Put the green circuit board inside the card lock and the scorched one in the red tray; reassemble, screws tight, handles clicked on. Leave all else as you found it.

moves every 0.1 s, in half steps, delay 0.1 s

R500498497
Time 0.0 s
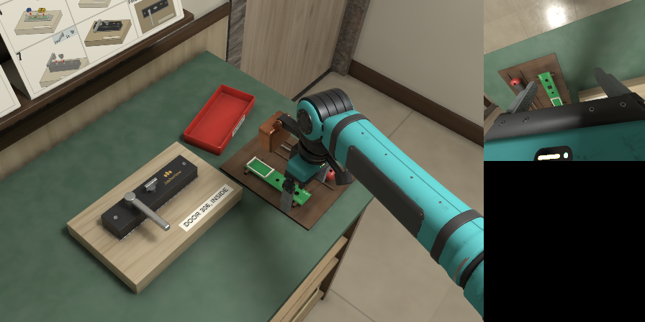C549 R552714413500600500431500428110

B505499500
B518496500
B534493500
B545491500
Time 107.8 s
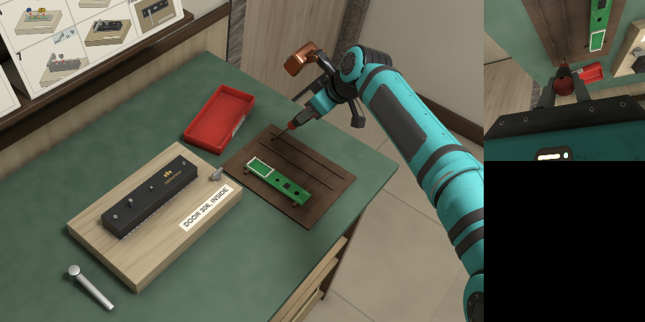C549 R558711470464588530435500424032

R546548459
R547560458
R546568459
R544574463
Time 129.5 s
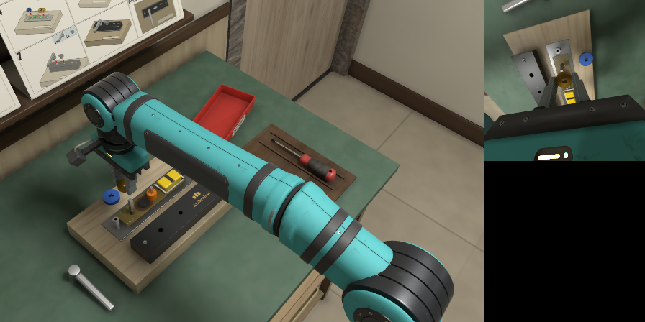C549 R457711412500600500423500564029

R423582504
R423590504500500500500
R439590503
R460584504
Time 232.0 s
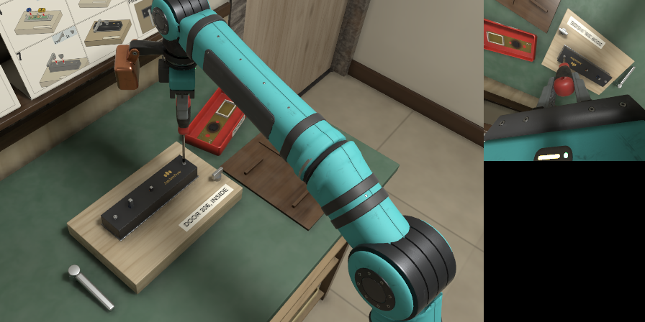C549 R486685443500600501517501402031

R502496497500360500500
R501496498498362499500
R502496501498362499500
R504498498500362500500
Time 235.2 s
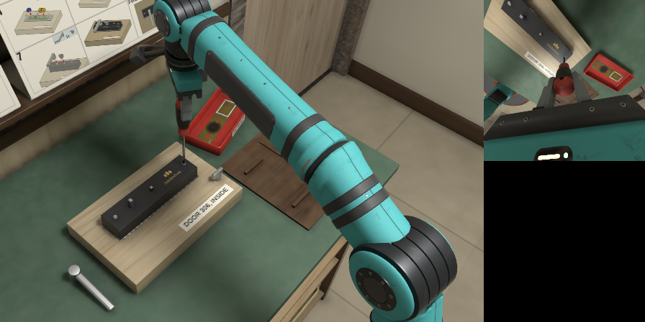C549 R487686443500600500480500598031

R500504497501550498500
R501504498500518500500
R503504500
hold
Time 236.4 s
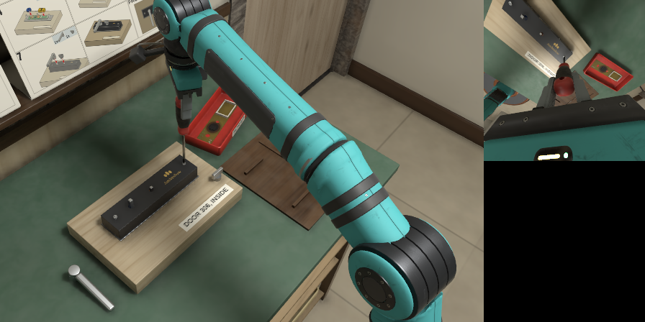C549 R487685443500600500460500592031

R499498502500362500500
R501496496502360501500
R501496496502362501500
R502496494502362501500
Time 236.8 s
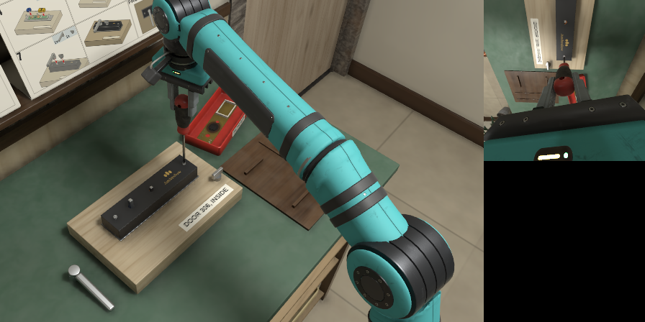C549 R486685443500600500405500532031

R498496499500362500500
R500498500500360500500
R500498497500360500500
R501498496500362500500
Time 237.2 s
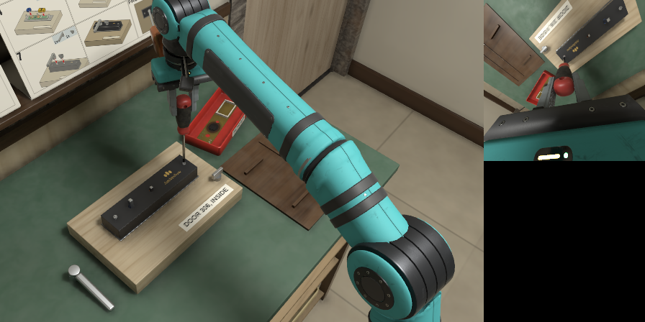C549 R486685443500600500412500452031

R501496496500362500500
R502496497500362500500
R502496497500360500500
R502496497500360500500
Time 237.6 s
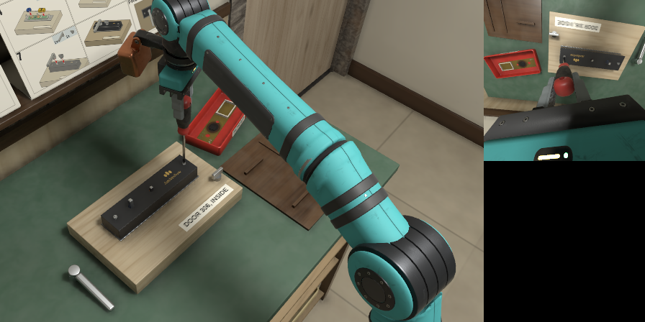C549 R486685443500600501476501403031

R502496497500360500500
R500498500498362499500
R501498498498362499500
R500498500498362499500
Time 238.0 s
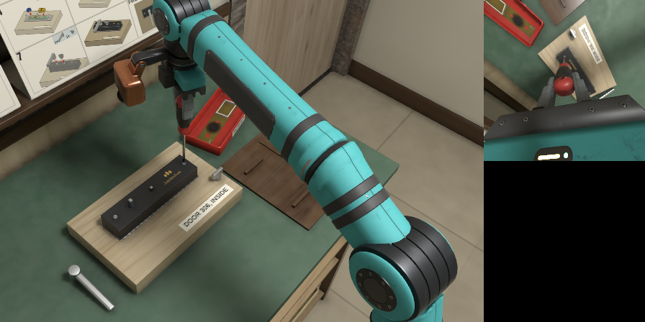C549 R486685443500600500556500417031

R502496497500362500500
R504496498500362500500
R504498498500368500500
R503504500500406500500
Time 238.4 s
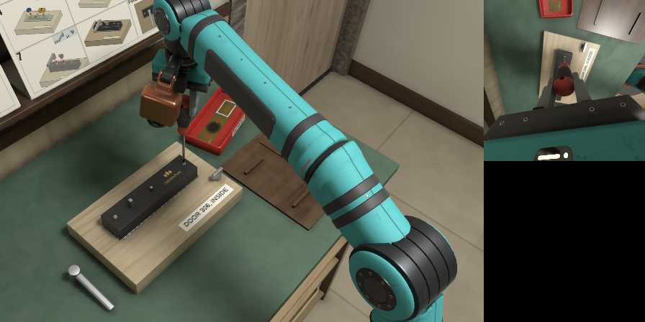C549 R486685443500600500599500485031

R500512497501458498500
R498510496501530498500
R501506498500588500500
R498506499500624500500
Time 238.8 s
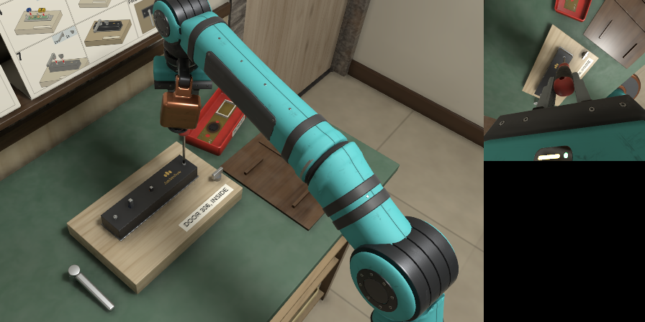C549 R486686442500600501600500503031

R500504500499638502500
R498504499500640500500
R498504499500640500500
R500504497502640501500
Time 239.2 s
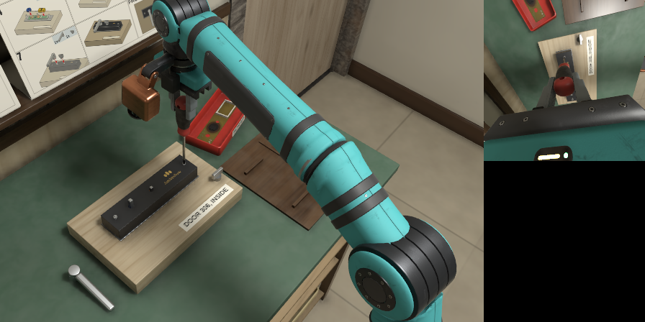C549 R486686443500600500572500431031

R500504497502642501500
R501504498502642501500
R503504500500642503500
R503504502499642502500
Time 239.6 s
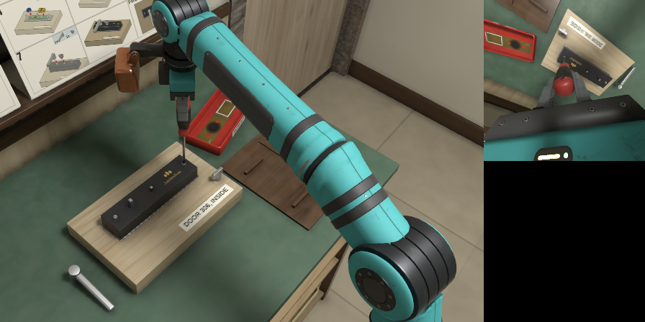C549 R486686443500600500497500400031

R501504498502642501500
R500504500500640500500
R498504499501640498500
R502504501500640500500
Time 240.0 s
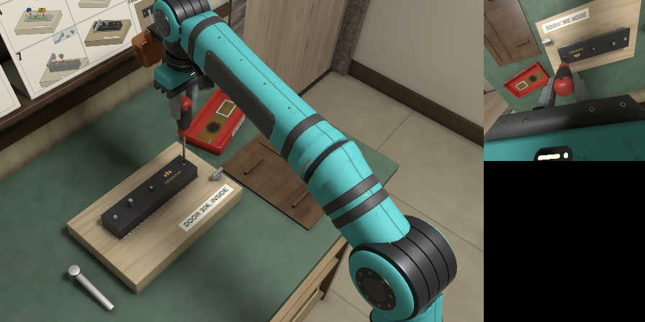C549 R486686443500600500424500435031

R502504501500642500500
R500504500501642498500
R501504498501642498500
R501504498501640498500
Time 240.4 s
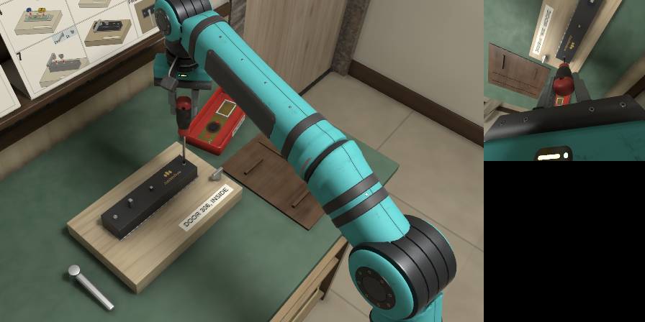C549 R486686443500600499401500512031

R501504496503640500500
R500504497501642498500
R500504497501642498500
R501504498500642500500
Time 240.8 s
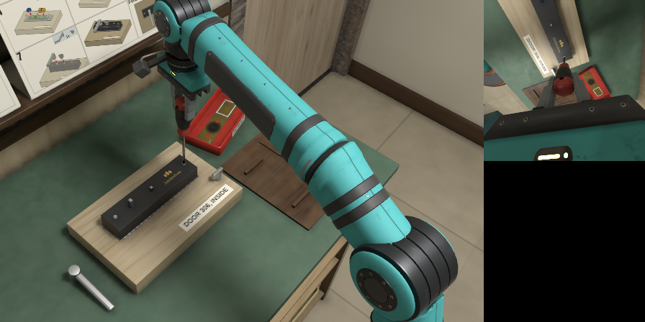C549 R486686443500600500442500582031

R501504498500634500500
R501504498500594500500
R501504498500550500500
hold
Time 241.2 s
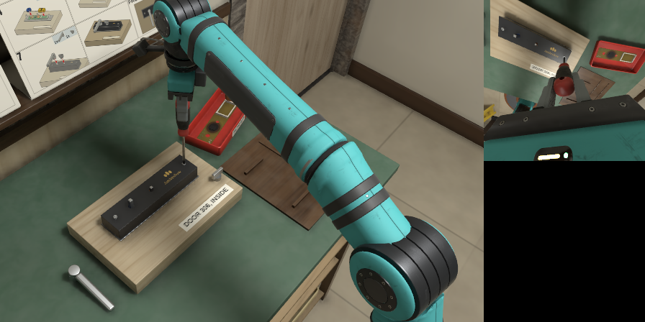C549 R486686443500600500507500600031

hold
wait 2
R501496498
R501490498500494500500
R503488500500456500500
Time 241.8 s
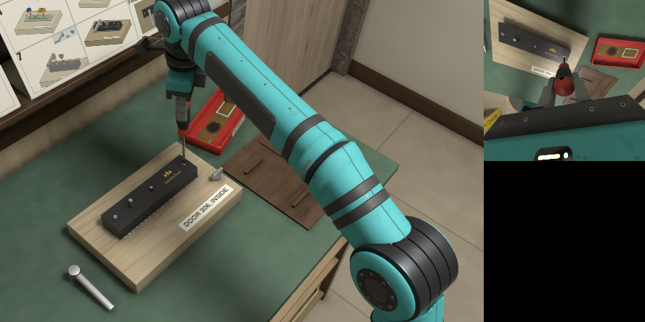C549 R487686443500600500511500599031

R500488500500410500500
R500492500500378500500
R500498500500366500500
R502498497502362501500
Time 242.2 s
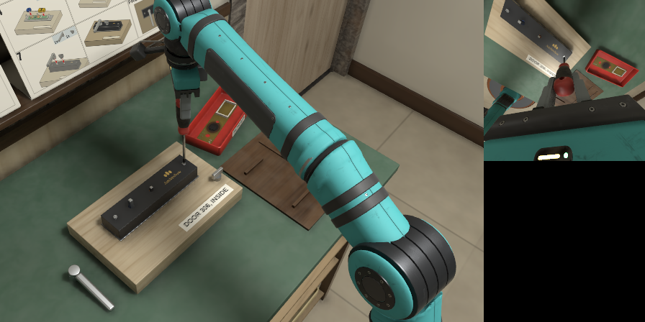C549 R486685443500600500470500595031

R502496497502362501500
R501496496502360501500
R498496499500362500500
R498498499500360500500
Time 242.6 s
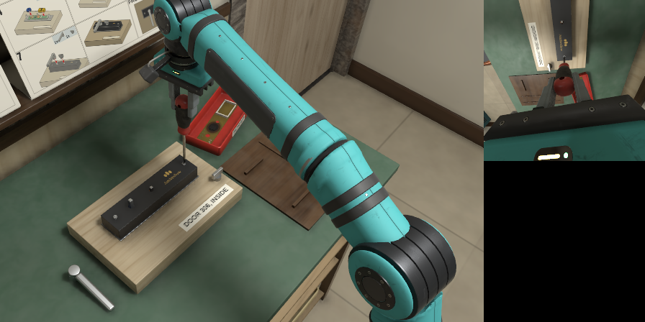C549 R487685443500600500409500542031

R498496499500362500500
R501496496502360501500
R502496494502362501500
R501496496500362500500
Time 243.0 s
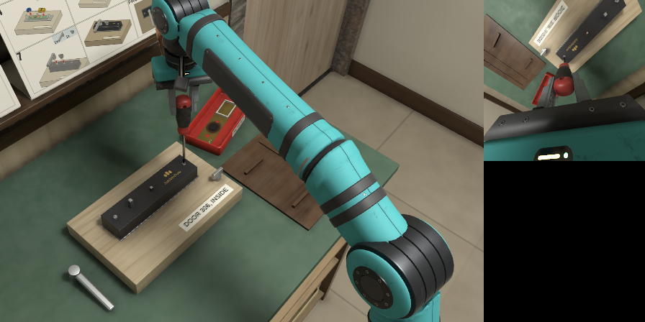C549 R486685443500600500408500461031

R501498496500362500500
R501498498500360500500
R502498497500360500500
R502496497500362500500
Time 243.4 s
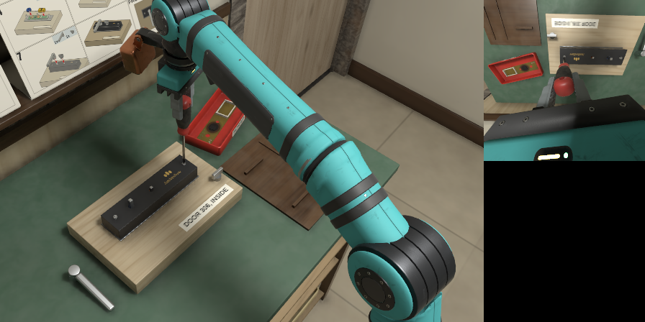C549 R486685443500600500466501406031

R498496499498362499500
R500496500498362499500
R501498498498360499500
R505498496500360500500
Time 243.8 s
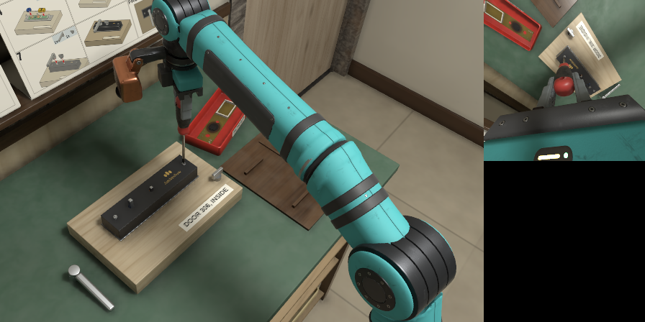C549 R486685443500600500547500412031

R503496495500360500500
R504496498500362500500
R503498500500370500500
R503506500500408500500
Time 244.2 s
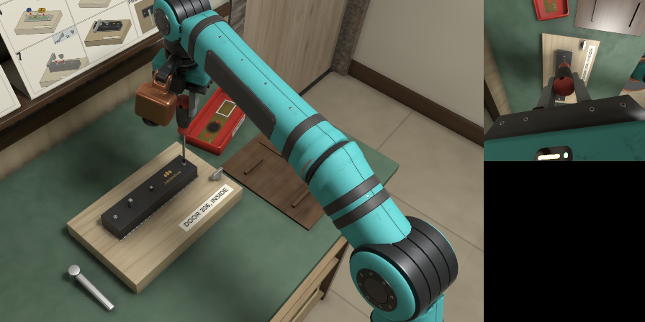C549 R486685442500600500597500476031

R501512498500458500500
R499512494501526498500
R497508498500580497500
R498508499498614499500
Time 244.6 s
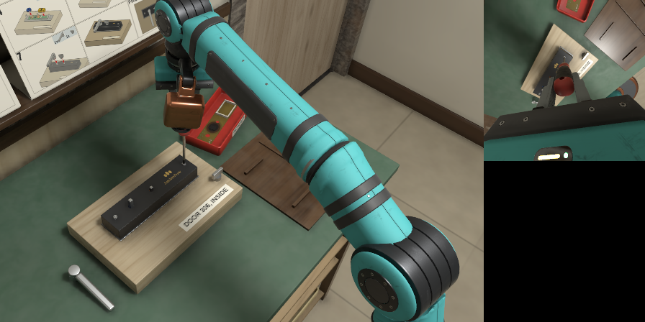C549 R487686442499600500600501510031

R500506503497626500500
R502506501499628502500
R500506500500628500500
R501506498500628500500
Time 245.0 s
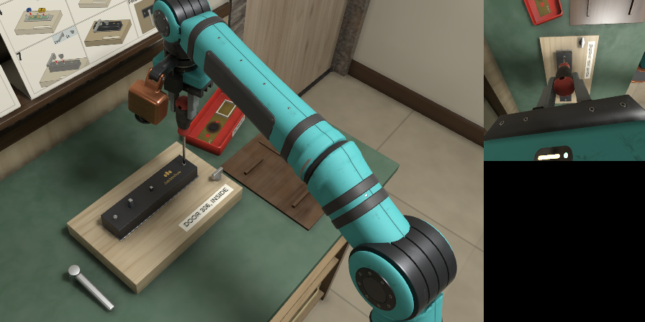C549 R486686443500600500583500444031

R500506500500630500500
R502506497502630501500
R498506499501630498500
R498506499501630498500
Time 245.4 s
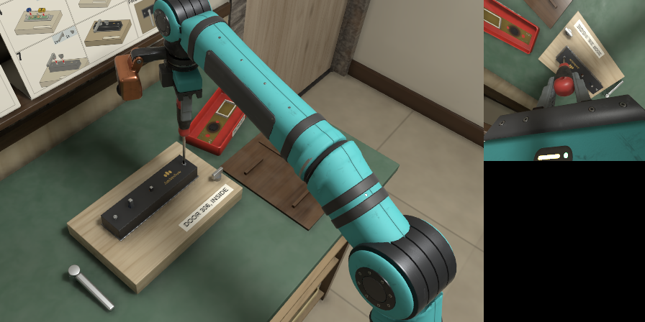C549 R486686443500600499522499402031

R500506500500630500500
R502506497502630501500
R502506497502630501500
R503506500500630500500
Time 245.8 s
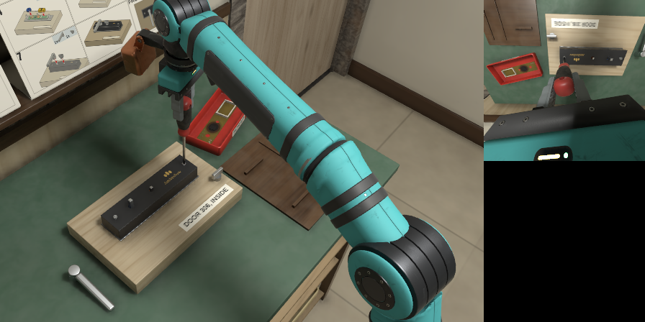C549 R486686443500600500449500414031

R499506502498624499500
R500506503498590499500
R500506497501550498500
hold
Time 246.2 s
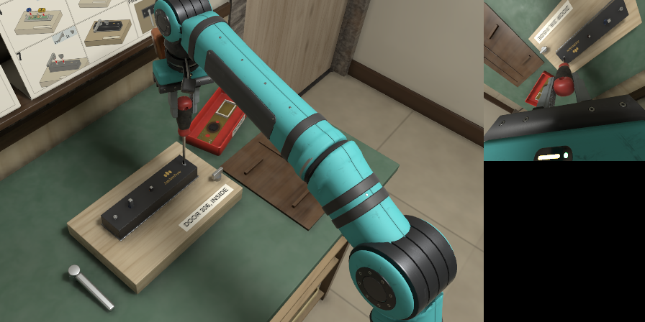C549 R486686443500600499406499466031

hold
hold
hold
R500504500498494499500
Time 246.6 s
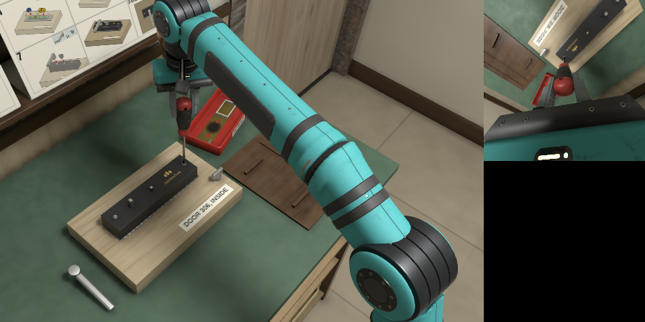C549 R486686443500600501404500472031

R501498498500484500500
R500480497500482500500
R497458493500482500500
R489440485500468500500
